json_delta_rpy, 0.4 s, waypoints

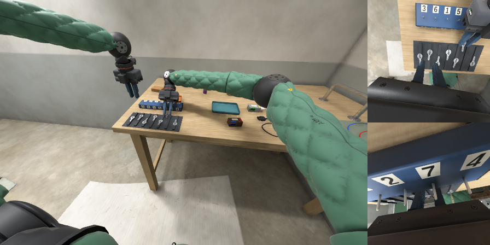R 676 255 16, -66 -6 -75, 9 -100 0, 21. L 609 391 139, 6 0 -100, -6 -100 0, 20. Camera 126 21 405, 76 19 -62, 24 -97 0

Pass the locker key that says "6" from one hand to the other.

{"right": {"position": {"x": 0.1, "y": 0.0, "z": 7.6}, "rotation": {"roll": 0.0, "pitch": 0.1, "yaw": 0.0}, "grip": 0.00}, "left": {"position": {"x": 0.8, "y": -2.7, "z": -0.5}}}
